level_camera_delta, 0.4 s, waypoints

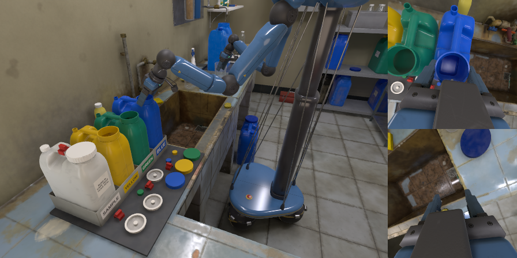R 199 484 1631, -33 93 12, 60 11 79, 60. L -224 403 898, -51 84 20, 36 -1 93, 76. Base. Camera 1039, -1 53 85, 100 1 0

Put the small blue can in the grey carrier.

R500500500 L500527500500500501490 B500500500
